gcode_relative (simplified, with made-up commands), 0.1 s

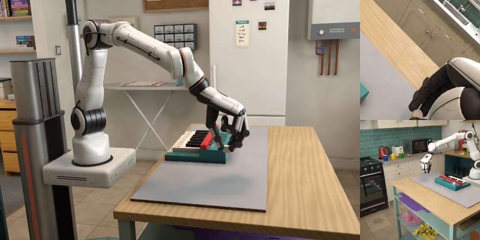R 646 -208 112, 0 0 -100, 97 25 0, 9, tips 22 51 176, 34 80 178, 9 83 177, -14 58 82, -31 58 74. Base. Camera 766 -1240 434, -24 94 -22, 97 24 -3

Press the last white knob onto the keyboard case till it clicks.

G91 G1 X-7.1 Y23.9 Z0.5 A0.0 B0.0 C0.0 S0.0
M100 (little) -0.5 0.9 -1.2
